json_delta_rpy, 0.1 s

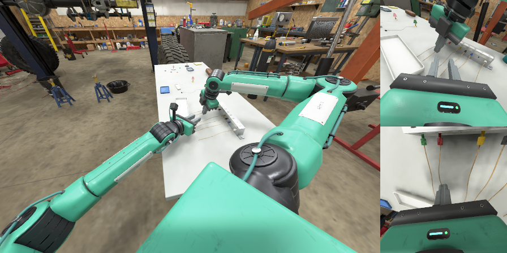R 419 -580 31, 27 -10 -96, -85 44 -29, 0. L 396 -467 64, 0 -98 -22, -100 0 0, 24. Camera 107 -70 437, 48 -59 -66, -78 -63 0

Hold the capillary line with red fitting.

{"right": {"position": {"x": -3.6, "y": 0.7, "z": 5.1}, "rotation": {"roll": 1.3, "pitch": -0.5, "yaw": 3.0}}, "left": {"position": {"x": -0.8, "y": 0.1, "z": -0.1}}}
